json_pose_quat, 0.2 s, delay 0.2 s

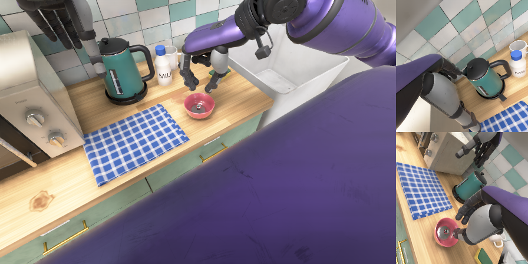R 564 -354 458, 12 -1 -99, 81 58 9, 28, tips 26 55 218, 42 109 219, 11 109 220, -17 70 115, -38 68 104. L 761 -74 565, 0 0 -100, -100 0 0, 168, tips 26 19 216, 37 -182 218, 7 -183 219, -22 -184 213, -49 -181 180. Camera 122 -42 884, 51 -34 -79, -55 -83 1
{"right": {"position": [0.564, -0.354, 0.458], "rotation": [0.053, 0.457, 0.888, 0.024], "gripper": 0.028, "thumb": [0.026, 0.055, 0.218], "index": [0.042, 0.109, 0.219], "middle": [0.011, 0.109, 0.220], "ring": [-0.017, 0.070, 0.115], "little": [-0.038, 0.068, 0.104]}, "left": {"position": [0.761, -0.074, 0.565], "rotation": [0.000, -0.707, 0.707, 0.000], "gripper": 0.168, "thumb": [0.026, 0.019, 0.216], "index": [0.037, -0.182, 0.218], "middle": [0.007, -0.183, 0.219], "ring": [-0.022, -0.184, 0.213], "little": [-0.049, -0.181, 0.180]}}

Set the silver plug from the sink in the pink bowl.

{"right": {"position": [0.565, -0.353, 0.461], "rotation": [0.051, 0.456, 0.888, 0.023], "thumb": [0.027, 0.055, 0.218], "index": [0.042, 0.109, 0.220], "ring": [-0.017, 0.071, 0.116], "little": [-0.037, 0.069, 0.103]}, "left": {"position": [0.761, -0.074, 0.564]}}
